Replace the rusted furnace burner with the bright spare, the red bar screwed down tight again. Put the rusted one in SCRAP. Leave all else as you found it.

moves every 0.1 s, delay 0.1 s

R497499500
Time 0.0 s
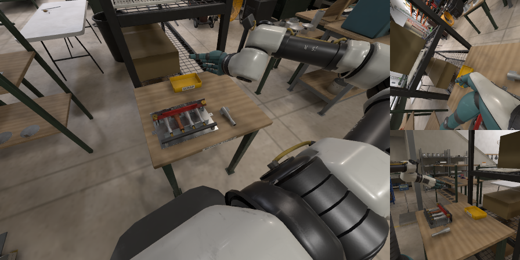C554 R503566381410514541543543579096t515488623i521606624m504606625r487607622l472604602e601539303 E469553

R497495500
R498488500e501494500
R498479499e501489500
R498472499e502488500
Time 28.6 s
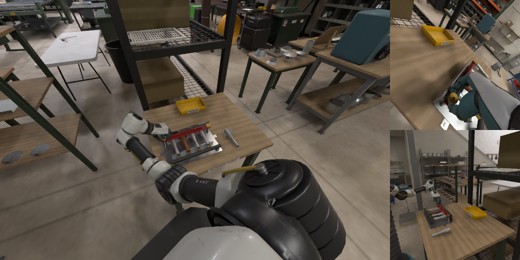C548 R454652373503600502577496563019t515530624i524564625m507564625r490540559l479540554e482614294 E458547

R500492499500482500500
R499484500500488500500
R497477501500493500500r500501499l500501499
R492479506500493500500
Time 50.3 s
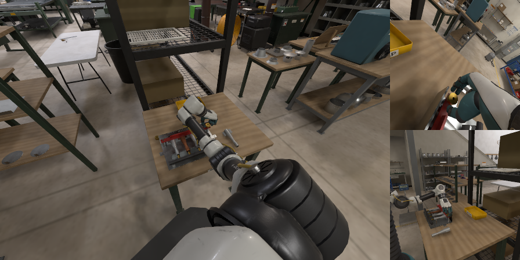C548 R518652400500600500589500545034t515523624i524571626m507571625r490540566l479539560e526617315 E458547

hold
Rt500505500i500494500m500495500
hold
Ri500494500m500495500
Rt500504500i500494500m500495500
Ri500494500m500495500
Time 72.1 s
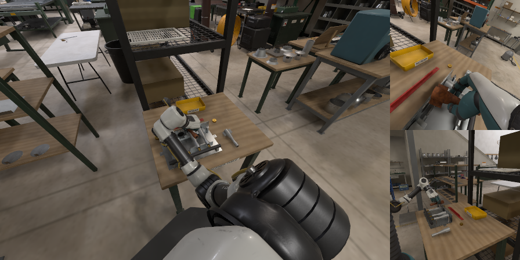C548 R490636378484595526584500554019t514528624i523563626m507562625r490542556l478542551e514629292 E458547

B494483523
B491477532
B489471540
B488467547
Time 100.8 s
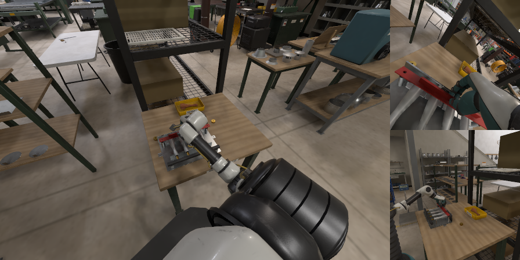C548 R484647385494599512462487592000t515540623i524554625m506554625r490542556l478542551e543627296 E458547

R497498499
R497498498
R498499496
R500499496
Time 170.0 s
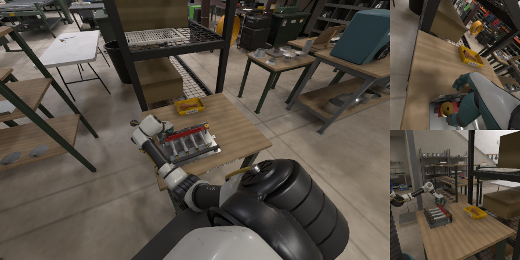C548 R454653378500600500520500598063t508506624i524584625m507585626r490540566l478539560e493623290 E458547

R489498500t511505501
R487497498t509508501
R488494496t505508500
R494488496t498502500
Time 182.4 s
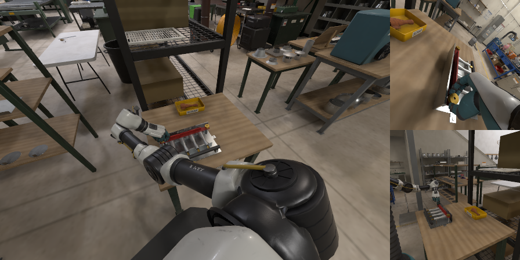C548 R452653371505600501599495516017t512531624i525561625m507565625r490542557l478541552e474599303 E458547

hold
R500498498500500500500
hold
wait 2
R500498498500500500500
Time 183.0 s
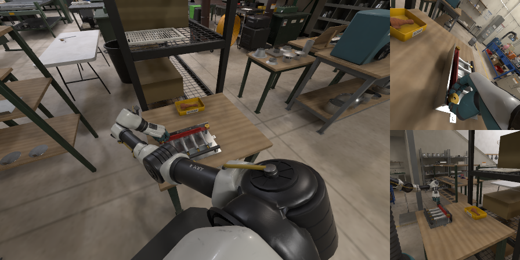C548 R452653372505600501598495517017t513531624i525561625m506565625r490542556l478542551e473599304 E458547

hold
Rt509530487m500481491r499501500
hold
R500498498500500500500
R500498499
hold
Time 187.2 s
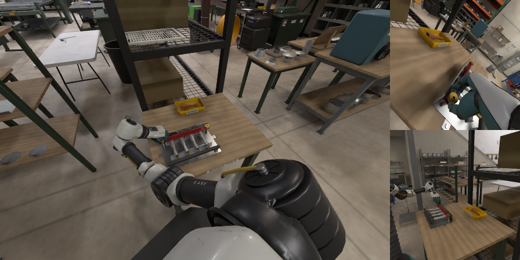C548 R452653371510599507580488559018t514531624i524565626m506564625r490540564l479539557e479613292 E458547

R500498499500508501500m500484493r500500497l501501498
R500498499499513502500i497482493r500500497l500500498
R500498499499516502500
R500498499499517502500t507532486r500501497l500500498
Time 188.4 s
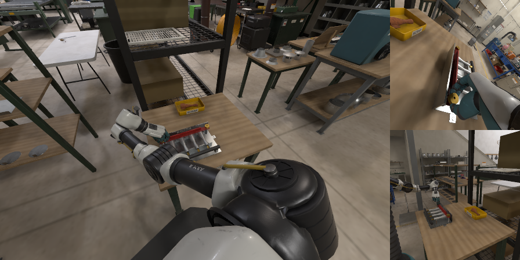C548 R452653371506600501599494516017t509531624i524562625m506564625r490541556l479541552e473599303 E458547

R500498498500500500500
hold
Rt516534485i497484494m500483492
hold
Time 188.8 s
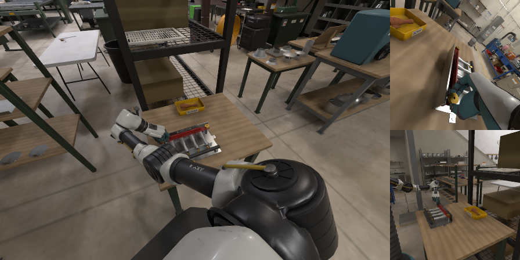C548 R452653371506600501598494517017t510531624i524563625m505564625r490543556l478542551e473599304 E458547

hold
R500498499500500500500
Rt517534485
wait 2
Rt511522493i498490497m499489496
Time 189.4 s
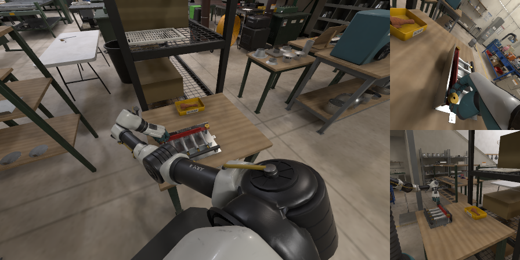C548 R452653372506600501598494518018t511531624i524563625m506564625r490543556l478542551e473599304 E458547

Rt502504499i500498499m500498499
Rt500498500i500502500m500502500
Rt500497500i500504500m500504500
Rt502492500i499508500m500507500r500499501l500499501
Rt504491500i499509500m500509500r500499502
Rt504494500i500505500m500504500r500498506l501498505
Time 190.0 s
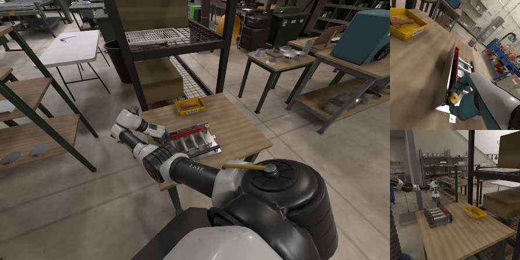C548 R452653372506600501598494517026t510526624i524567625m506568625r490543556l478541551e473599304 E458547

Rt503499500i500501500m501500500r500499504l501499504
R500498498500499500500m500498500
R500498497501495500500t501501500r500498503l501499503
R499498497501490500500t501501500r500498504
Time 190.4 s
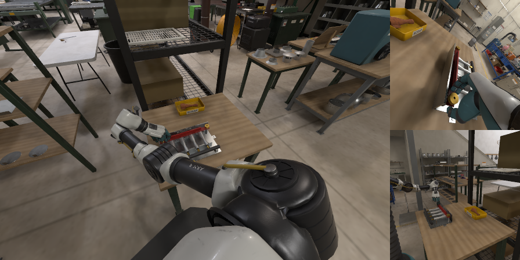C548 R452653372506600501598494517036t514521624i524572625m507572625r490541561l479540555e473599304 E458547

R500499496501486498500l500499503
R500498497501483497500r500500502
R500499497501482497500
R500498498501482498500r500501501l500501501
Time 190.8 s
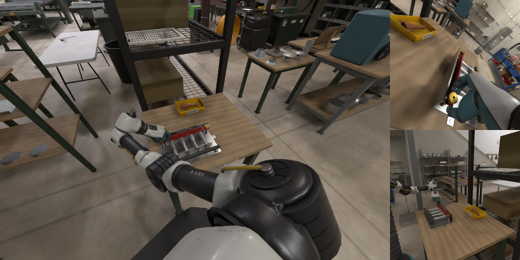C548 R452653371507600503593492535035t515522624i524572625m506572625r490539565l479538558e475605299 E458547

R499499499501484498500r500501501
R499499500502487498500
R500499500501491499500
R501500499500495499500
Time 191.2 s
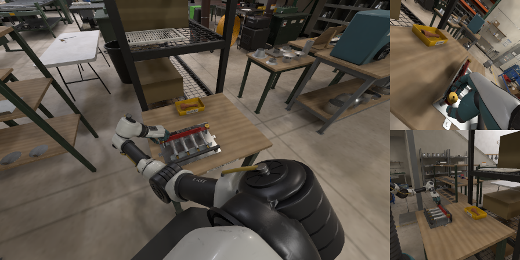C548 R451653371510599506583488554034t515522624i524572625m506570625r490540566l478539559e478611294 E458547

R500499499500498500500
Rm501504501
R501499499
hold
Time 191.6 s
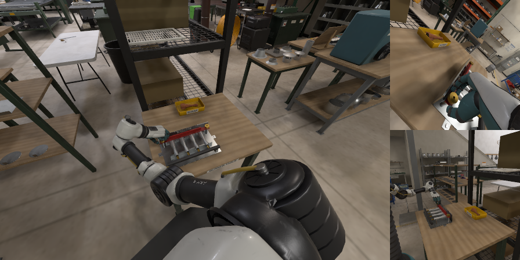C548 R451653371510599507580488558034t515522624i524572625m506570625r490540566l478539559e479612292 E458547

Rt500503500i500497500m500499501
Rt500505500i500496500m500496500
Ri500496500m500495500
Rt500504500i500496500m500495500
Rt500504500i500496500m499500500
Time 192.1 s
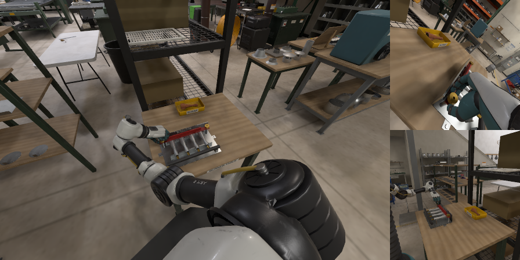C548 R452653371510599507581488558026t515526624i524568625m507567625r490540566l478539559e479612292 E458547

Rt500504500i500496500m500501500
Rt500502499i500499499m500498499
Rt501514496i499493498m500491497r500500498l501500499
Rt502522492i498488496m499486495r500500497l501500497
hold
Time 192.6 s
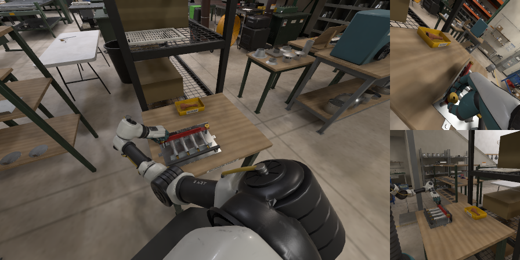C548 R452653371510599507581488558020t515530624i524566625m506565625r490540565l479539559e479612292 E458547

Rt502521493i498488497r500500497
R499498498500505501500t503521493r500500497l501500498
R500498499500511502500l501500498
R500498499499515502500t503524491i498486495m500487494r500500497l500500498
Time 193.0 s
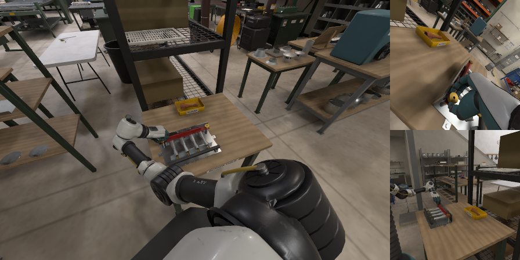C548 R451653371509599506583489554019t514531624i524565625m505564625r490540561l479539556e478612293 E458547

R500498499499517502500t504527489i497485495m500485494l500500498
R500498499499518502500t506530487i497484494m500484493r500501497l500500498
R500498499499517502500l500501498
R500498498499517503500
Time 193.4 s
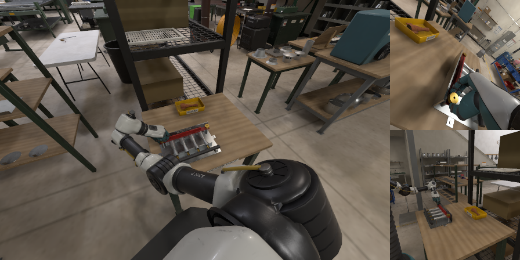C548 R452653371507600503594492534017t511531623i524564625m506564625r491540558l479539553e476606298 E458547

R500498498499516503500t510529488r499501499l500501499
R500498498499512502500t512530487r499501499l500501499
hold
Rt514530487m499483492r500501499l500501499
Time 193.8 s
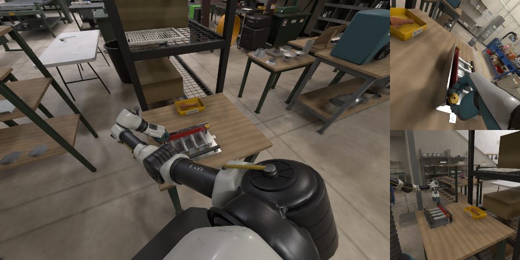C548 R452653371505600501599495516017t508531623i524562624m507564625r490541557l478541552e473599303 E458547

hold
Rt515530487r500502499
Rt510519494i498492498m498489496r500501500
Rt501503499i500498499m499498499r500499500
Rt500498500i500502500m500502500
Rt500496500i500503500m501504500
Rt501491500i500507500m500507500r500500502l500499501
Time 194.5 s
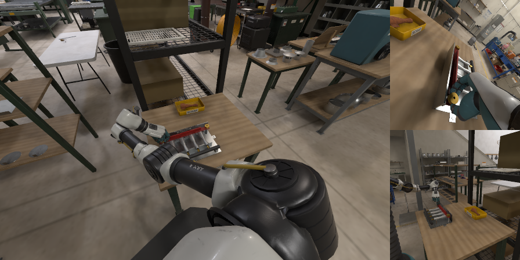C548 R452653371505600501599495515021t508530623i524565625m507566625r490542556l478542551e473599304 E458547

Rt504491501i499509501m500507500r500500504l501498503
Rt505495501m499503500r500499504l501498506
Rt505499501i499501501r500499506l501498504
R500498499500498500500i500498500l500500502
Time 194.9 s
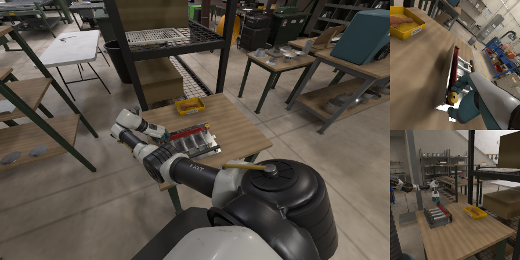C548 R452653371505600501599495515037t512521624i524574626m507573625r490541560l479539555e473599304 E458547

R500498498501494499500r500500504l500500502
R500498498501489498500t501500500l500500502
R500498497501485498500r500500502
R500498498501483498500l500500502
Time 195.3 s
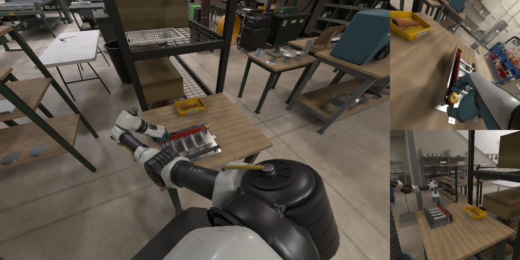C548 R452653371506600502596494526034t514522624i524571625m506572625r490541565l478539558e474601302 E458547

R500499497501481497500
R500498498502482497500
R499498499502484498500
R499499500501487498500
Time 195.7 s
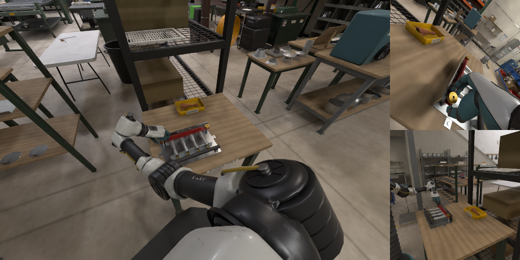C548 R452653371509599505587490549034t515522624i524571625m506570625r490540566l478539559e477609296 E458547

R500500500501491499500
R501500499500495499500
R501499499500498500500m501503501
hold
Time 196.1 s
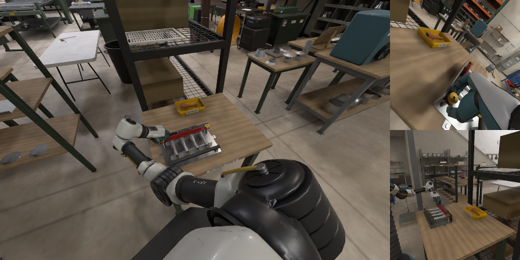C548 R451653371510599507580488558033t515522624i524571625m506569625r490540566l478539559e479612293 E458547

Rm501504501
hold
Rt500503500i500496500m500499501
Rt500505500i500495500m500496500
Ri500495500m500495500
Rt500504500i500494500m500494500
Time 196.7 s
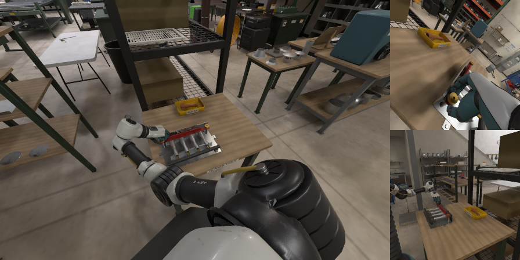C548 R452653371510599507580488558029t515524624i524568626m507568626r490540566l478539559e479612292 E458547

Rt500504500i500494500m499500500
Rt500504500i500499500
Rt501504499i499497499m500497499
R499499498t502515496i498491497m500490497r500500498l501500498
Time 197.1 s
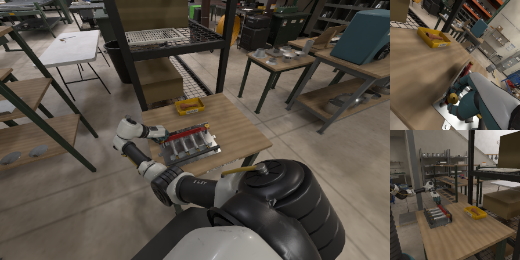C548 R452653371510599507580488558023t515528625i524565626m506566625r490540566l478539559e479612292 E458547

Rt502522492i498485495m500486495r500500497
Rt503524491i498484495m499485494l501501497
Rt503527489i498483494m499485493r500500497
R499498498500505501500t503527489r500500497l501500498
R500498498500511502500t503527489m500485493l500500498
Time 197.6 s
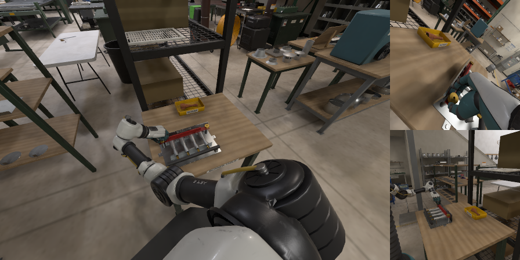C548 R451653371510599507581488558018t515531624i525564625m506564625r490540562l479540556e479612292 E458547

R500498499499515502500t504528488i496483494m500483493r500500497l500500498
R500498499499517502500l500500498
R500498499499518502500t506529488r500501497l500501498
R500498498499518503500
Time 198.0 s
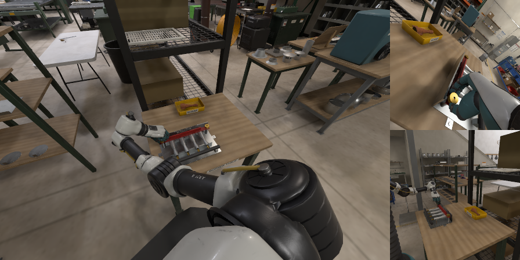C548 R452653371508600504591491540018t511531623i525563625m508564625r490540559l479540554e476608297 E458547

R500498498499517503500
R500498498499516503500t511529488m497483492r499501498l500501498
R499498497499512502500
Rt514529488
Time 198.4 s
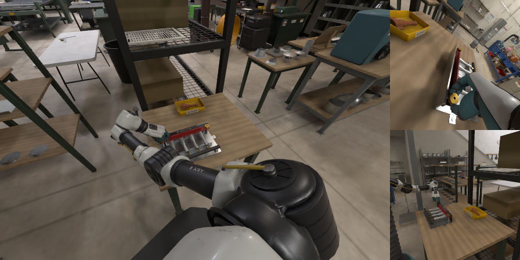C548 R452653371505600501598495518017t508531623i525562625m506564625r490542557l478541552e474601302 E458547

hold
hold
R500498498500500500500t515529487r500501500
hold
hold
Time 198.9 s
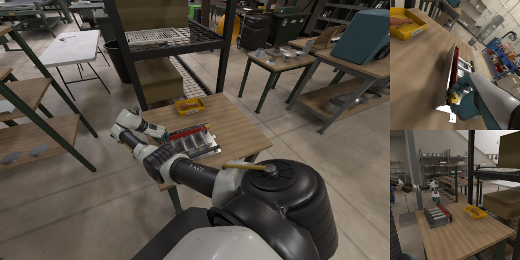C548 R452653371505600501599495516017t509531623i525562625m505564625r490542556l478542551e473599304 E458547

Rt516530487i496483493
Rt512521493i497488496m500488495
Rt504506499i499497499m500496499
Rt500499500i500501500m500501500
Rt500497500i500503500m500503500
Rt501495500i500505500m500505500
Rt504491501i499508500m500508500r500499504l500499501
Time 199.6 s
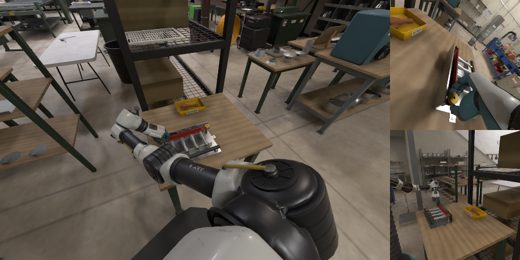C548 R452653371505600501599495516022t508529623i525565625m505567625r490542556l478542551e473599304 E458547

Rt505493501i499508500m501506500l501498505
Rt504496501i499504500m501502500r500498507l500498504
R501498499500499500500t503500500
R500496498500495499500i500499500r500499505l501498503
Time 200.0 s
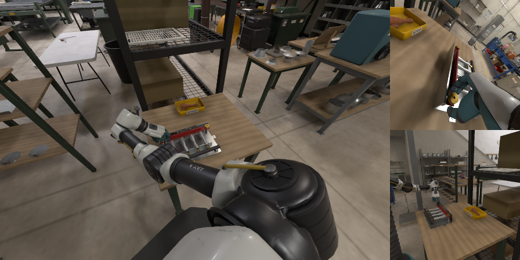C548 R452653371505600501599495516036t513521624i524573625m506573625r490541562l478540555e473599304 E458547

R499494498501491499500r500500502l501499503
R498490498501486500500r500500502
R499486498500483501500
R501483499499482501500l500500501
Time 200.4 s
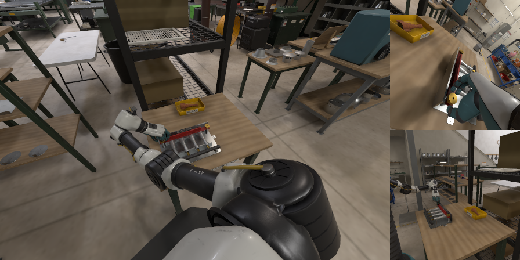C548 R451651371505600502595494530035t514522624i524572625m506572625r490540565l479538558e475603301 E458547

R505482501500483502500l500500501
R514484504502487502500
R524488508504491502500l500501501
R536490513506495502500
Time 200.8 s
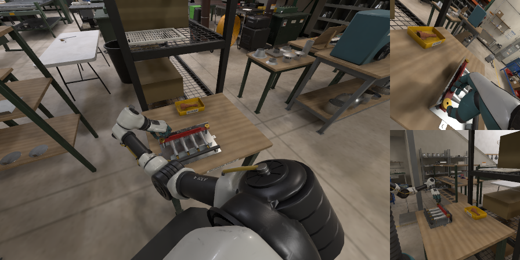C548 R455645373502600504587496550034t515522624i524572625m506572625r490540566l479538559e479611296 E458547

R545492517507497503500
R551493519507498503500
R553494519506498503500
R552495520504498502500
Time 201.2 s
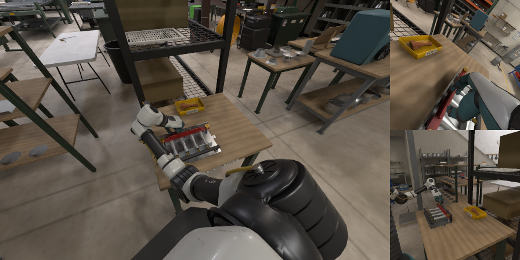C548 R473642381497599513584495554034t515522624i524572625m506572625r490540566l478539559e492619296 E458547

R552497520501498500500
R552500521498498499500
R551503521495498498500
R550504521493498498500
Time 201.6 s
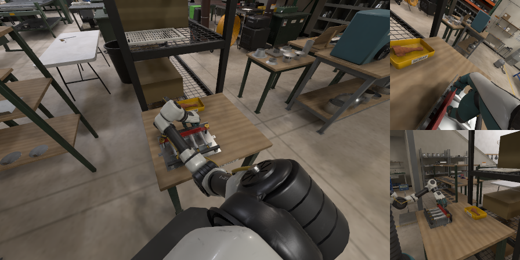C548 R494642390496599512583496556034t515522624i524572625m506572625r490540566l478539559e510623303 E458547

R548505520492498498500
R540505516493499498500
R530507512495499498500
R517511506497500498500
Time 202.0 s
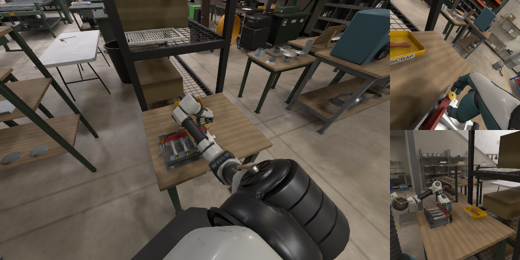C548 R512645397499600502581500558034t515522624i524572625m506572625r490540566l478539559e526620311 E458547

R508515502499500499500
R502516500
R500514499
R499508499
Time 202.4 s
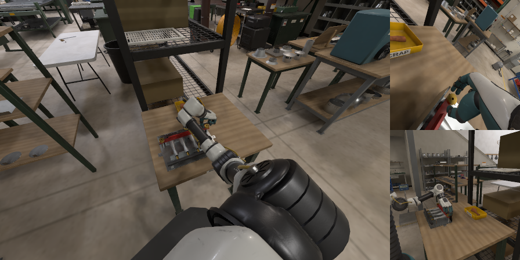C548 R515652399500600500581500559034t515522624i524572625m506572625r490540566l478539559e529619312 E458547

hold
hold
Ri500499500m500498500
Rt501504500i500495500m500495500
Rm500495500
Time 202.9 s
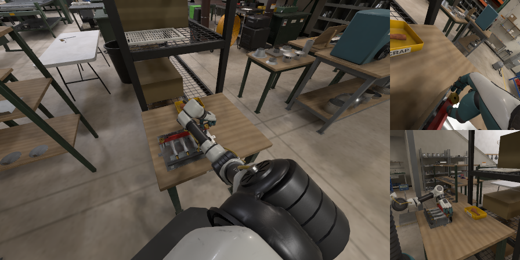C548 R515653399500600500581500559034t514522624i524571625m506571625r490540566l478539559e528620311 E458547

Ri500495500m500495500
Rt500503500i500495500m500499500
Rt500503500i500495500
Rt500503500i500495500
